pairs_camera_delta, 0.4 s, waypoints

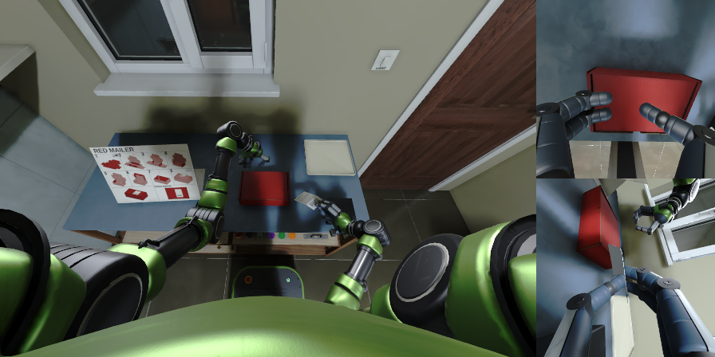R 222 115 820, -68 -55 49, 4 -69 -72, 0, tips 0 -7 144, 12 5 147, -12 6 146. L -63 -62 908, 5 49 87, 100 0 -5, 33, tips 0 26 130, 12 -24 130, -12 -24 131. Base. Camera 911, 0 -50 -87

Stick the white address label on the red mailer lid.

R: position x=-97 y=-65 z=+19 rotation rx=-7.8 ry=+16.3 rz=+8.3 thumb thumb_x=+0 thumb_y=+11 thumb_z=-5 index index_x=+0 index_y=-9 index_z=-4 middle middle_x=+0 middle_y=-8 middle_z=-4 | L: position x=-1 y=+0 z=+0 rotation rx=+0.0 ry=+0.1 rz=+0.0 grip=+1 thumb thumb_x=+0 thumb_y=+0 thumb_z=+0 index index_x=+0 index_y=+0 index_z=+0 middle middle_x=+0 middle_y=+0 middle_z=+0 | base forward=+0 left=+0 turn_left=+0.0
